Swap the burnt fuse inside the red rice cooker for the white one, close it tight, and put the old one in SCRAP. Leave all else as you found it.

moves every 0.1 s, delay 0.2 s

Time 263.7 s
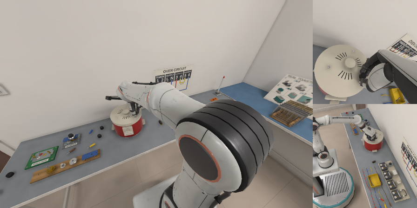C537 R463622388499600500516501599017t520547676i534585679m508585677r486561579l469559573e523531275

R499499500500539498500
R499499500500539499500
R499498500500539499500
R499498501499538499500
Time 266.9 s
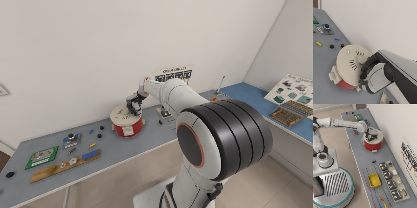C537 R463622389501600500426500567033t521540676i533594678m508594678r486557594l469556584e525531276

R500499501499467501500
R501499501499464501500
R501500500498463501500
R501500500498462501500
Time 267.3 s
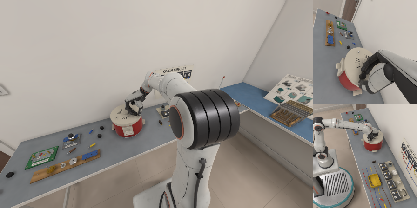C537 R463622389501600501402501518033t521540676i533594678m508594678r486557594l469556584e521533290

R500500500498461501500
R500500500498461500500i500501500
R500500500498467500500t500505500i500496500m500496500
R500500500498475500500
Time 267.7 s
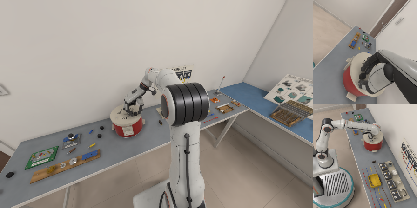C537 R463622389500600502405500468033t521540676i533594678m508594678r486557594l469556584e518537303

R501499500498484499500m500495500
R501499499498493499500t500504500i500496500m501495500
Rt500504500i500496500
Rt500499500i500496500m500495500
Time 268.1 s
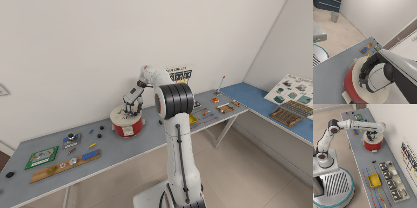C537 R463622389500600501421500439024t521544677i533590678m508589678r486557594l469556584e515543314

R500500499i500501500m500495500
R500500499500499500500t501506498i500499499m500499499r500500499
Rt502513497i499496499m500498498r500500496l501501497
R501499499500500500500t501512497l501501496
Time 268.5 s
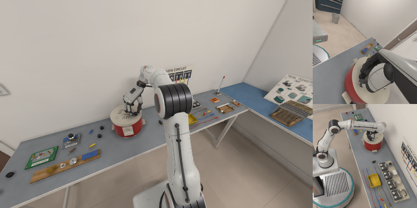C537 R463622389500600500421500438021t521544677i533588678m509584678r486557594l469556584e514544316

Rt501509498i500497499r500500496
R500499499500505500500t501511498i500496499m499497499r500500496l501501497
R500499499500513500500t501512497i499495498m499496498r500500496l501501497
R501499498500523500500t501514496i499494498m500495498r500501496l501501497
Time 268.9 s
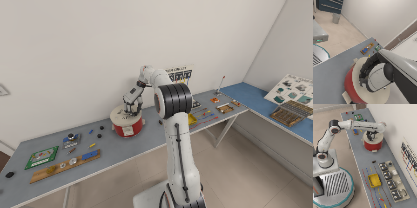C537 R463622389500600500420500440019t521546676i534587678m509585677r486557588l470557580e514544315

R501499498501533500500t502515496i499493498r499501496l500501497
R500499498501538500500t503516495m500495498r499501496l500500497
R500499497501539500500r499501496l500501497
R500499497501540500500r500501497l500501497
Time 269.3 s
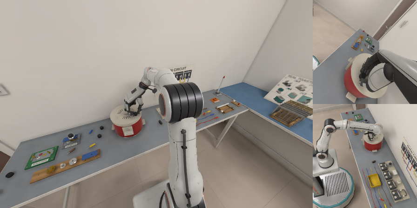C537 R463622389501600499404500473018t520547676i534586677m509585677r486558584l470558576e517539308

R500499498502539500500
R500499498502537500500t505516495m500494498r500502498
R499499498502535500500
R499500498502532500500
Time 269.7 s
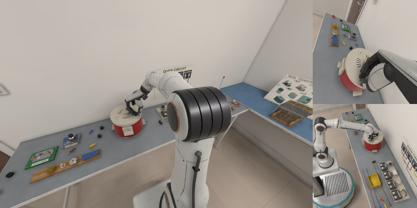C537 R464622389501600499407501537017t519547676i534586677m509585677r486559580l469559573e522533286

R499500497502528500500
R499499498501526499500
R499500498501524499500
R499500498501523499500
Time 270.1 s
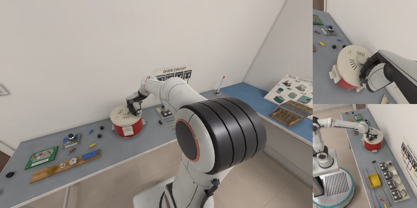C537 R464622389500600499431501573017t520547676i534586677m509585677r486560580l469559573e524531276

R499500498501522500500
R499500499501521500500
R499500499501521499500
R499500499500523499500
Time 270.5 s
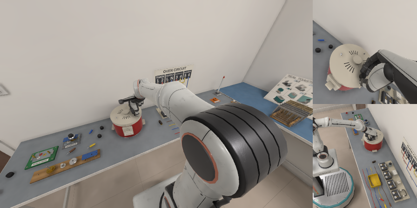C537 R463622389499600500459500591017t520547676i534586677m509585677r486560580l469559573e526531271

R499500499500525499500
R499499499500528499500
R498499500501531499500
R498499500501535498500
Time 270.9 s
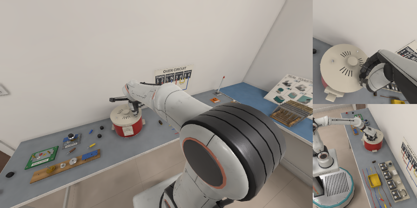C537 R463622388499600499489501599017t520547676i534586678m509585677r486560580l469559573e526531272

R498499501500538498500
R498499501500538499500t505515496i498493498r499501499
R499499501500539499500
R499498501500539499500
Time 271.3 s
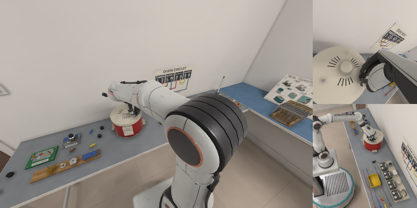C537 R463622388499600500541500591017t520547676i534586678m509585677r486560580l469559573e520532279

R499498502500539499500
R499499502500537499500
R499499502499530499500
R499498501499520499500t503510497i499495498m500496498
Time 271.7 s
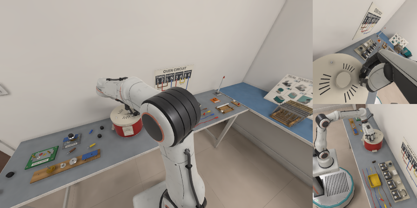C537 R463622388499600501584500554018t521547676i533587678m509585677r485561579l469559573e509535291

R500499501499510500500t501502500i500499500m500499500
R500498501500502500500t500499500i500501500m500500499l500500501
R500498501500498500500t500498500m500501500l500500501
R500499500500495500500t500498500i500502500m500501500l501500500
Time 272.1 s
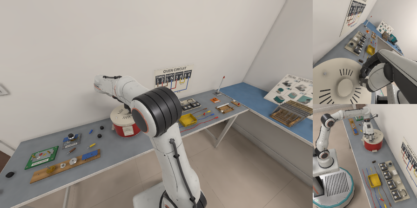C537 R463622389500600500595500531020t520546676i534588678m509586678r485561579l469559573e501539299

R501499500500489500500t500497500i500502500m500502500l501500500
R501499500500481500500t500495500i500505500m500506500r500499502l501499502
R501499500500471501500t501495500i500503500m500506500r501495505l501496504
R502499499500465501500m500505500r500499507l501498504
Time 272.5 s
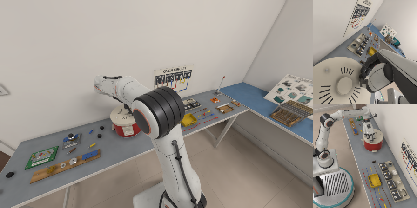C537 R463622389501600499588500547027t520543676i534591678m509590678r485561580l469559573e504537295

R503498498500462501500m500501500r500499505l502497505
R502498498500461501500r500500503l501499507
R502498499501461501500m500499500r500500503
R502499499501462502500r500500503l500501504
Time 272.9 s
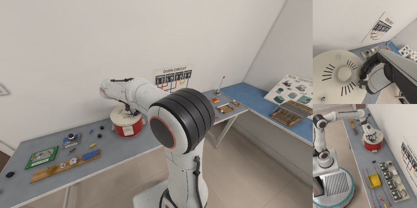C537 R463622389501600499550501586033t521540676i534593678m509594678r486558587l470555580e516533283

R502499499500463502500r500500503
R502499499500465501500r500500503
R502499499501469501500r500500503l501500501
R502499500501473502500
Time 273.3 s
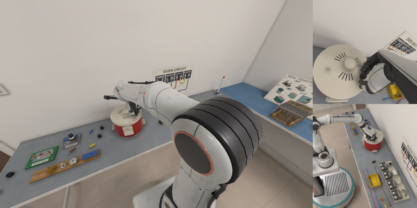C537 R463623388501600499497501600032t521540676i534593678m509594678r486558591l469556584e524531274

R502499500500476502500r500499502
R501499500500478502500
R501499500500480502500
R502499500500480501500
